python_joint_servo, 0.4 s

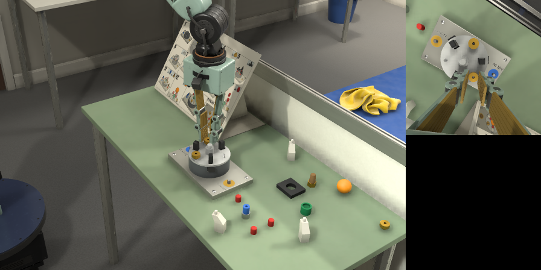R joints -15 56 82 0 42 106, 912 245 855, 0 0 -100, -100 0 0, 23. Torso joints 157. Base. Camera 1599 -834 1693, -46 70 -55, 83 55 1
arm.servo_j([-0.270, 0.978, 1.426, 0.005, 0.732, 1.842])
arm.gripper.move(0.023)
torso.move(0.157)
base.move(0.000, 0.000, 0.000)

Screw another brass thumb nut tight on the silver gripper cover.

arm.servo_j([-0.271, 0.978, 1.427, 0.003, 0.731, 2.139])
arm.gripper.move(0.013)
base.move(0.000, 0.000, 0.001)
